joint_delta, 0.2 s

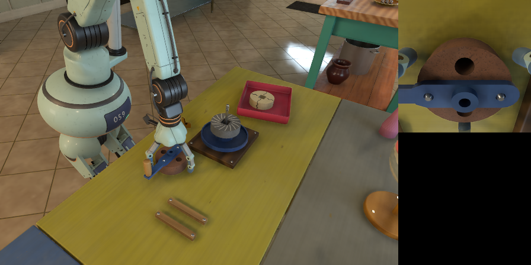R joints 18 30 124 8 19 -78, 355 -129 20, -1 0 -100, 62 79 0, 121, tips 0 -68 147, 59 34 147, -60 34 147. Torso joints 269. Base. Camera 679 -655 638, -31 70 -64, 90 43 3

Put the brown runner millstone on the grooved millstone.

R500499501500499500497t500503500i497498500m502499500 B500500500
